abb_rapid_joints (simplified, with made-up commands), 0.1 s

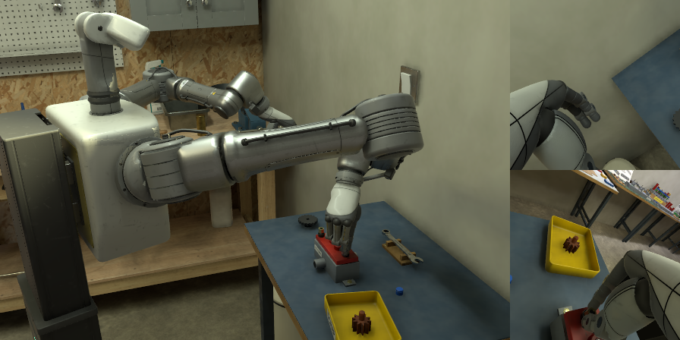R joints 92 59 -107 96 -67 96 18, 484 -278 84, 0 0 -100, -87 -49 0, 0, tips 17 39 134, 17 62 135, 7 47 75, -11 44 66. L joints 73 62 -68 130 55 -74 71, 603 128 182, 0 0 -100, -95 31 0, 69, tips 12 -8 134, 25 -93 136, 7 -93 135, -11 -43 71. Torso joints 705. Base. Camera -232 -1016 692, 50 78 -37, 83 -55 -4
T_ROB_R: MoveAbsJ [92.2,59.4,-107.5,96.1,-66.8,95.6,17.5], v10, fine, tool0;
T_ROB_R: g_MoveTo 0.0;
T_ROB_R: Set_thumb [16.7,39.1,134.1];
T_ROB_R: Set_index [17.2,61.8,135.0];
T_ROB_R: Set_middle [7.2,47.2,74.8];
T_ROB_R: Set_ring [-10.5,43.7,66.2];
T_ROB_L: MoveAbsJ [73.2,62.1,-67.8,130.1,54.8,-73.7,70.6], v10, fine, tool0;
T_ROB_L: g_MoveTo 68.6;
T_ROB_L: Set_thumb [11.6,-8.3,134.2];
T_ROB_L: Set_index [25.4,-93.2,135.6];
T_ROB_L: Set_middle [6.9,-93.0,135.5];
T_ROB_L: Set_ring [-10.9,-43.5,71.0];
Set_torso [704.8];
Set_base [0.0,0.0,0.0];

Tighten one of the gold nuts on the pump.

T_ROB_R: MoveAbsJ [91.1,61.4,-108.2,93.6,-59.5,92.6,26.9], v100, fine, tool0;
T_ROB_R: Set_thumb [21.1,73.9,117.1];
T_ROB_R: Set_index [24.2,29.4,117.2];
T_ROB_R: Set_middle [7.2,47.2,71.8];
T_ROB_R: Set_ring [-10.5,44.2,63.2];
T_ROB_L: g_MoveTo 68.9;
T_ROB_L: Set_thumb [11.3,-8.5,134.2];
T_ROB_L: Set_index [25.4,-93.4,135.6];
T_ROB_L: Set_middle [6.8,-93.2,135.5];
T_ROB_L: Set_ring [-10.9,-43.3,70.6];
